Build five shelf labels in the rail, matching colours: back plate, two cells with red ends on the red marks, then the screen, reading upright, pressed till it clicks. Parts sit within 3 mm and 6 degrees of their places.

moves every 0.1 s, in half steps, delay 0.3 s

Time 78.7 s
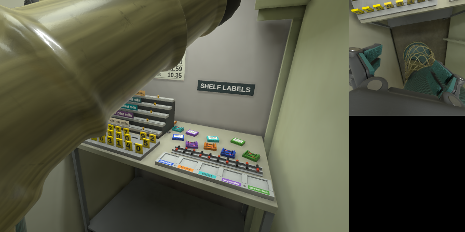C518 R403528381500600500566500425112e513472332

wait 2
R502500500 B500500501
B500500502
B500500503
R502500500 B500500504
R504500499500502500500 B500500504
R506500499 B500500505
R506498499500502500500 B500500506
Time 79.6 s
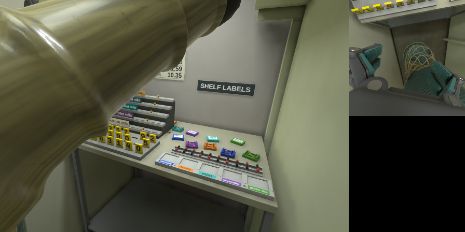C518 R403528381500600500566500425112e513472333

R506500499 B500500507
R506500499500502500500 B501500508
R508500499500502500500 B501500509
R512500500500504500500 B500500510
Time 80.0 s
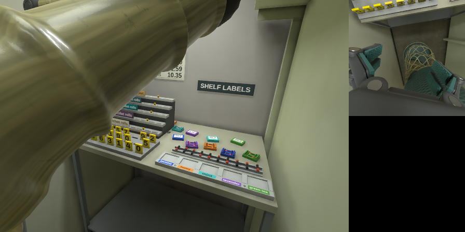C518 R403528381500600500566500425112e513472334

R512500498 B500500510
R512500496500504500500 B500500511
R516500498500504500500 B500500512
R516500500500504500500 B500500513
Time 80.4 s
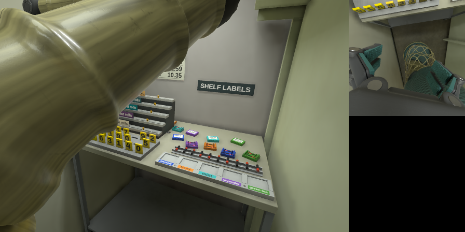C518 R402528381500600500567500426112e513472336

R516500500500504500500 B501500513
R518500497500506500500 B501500514
R520500499500506500500 B500500515
R520498497500506500500 B500500516
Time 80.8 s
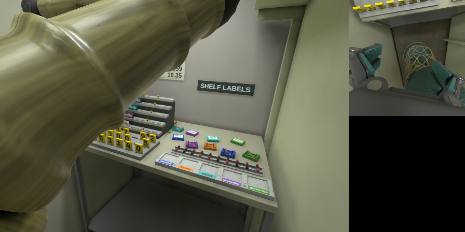C518 R401528381500600500568500426112e514472339

R520498497500506498500 B501500516
R522500499500506498500 B501500517
R524500499500506500500 B500500518
R524500497500506500500 B500500518
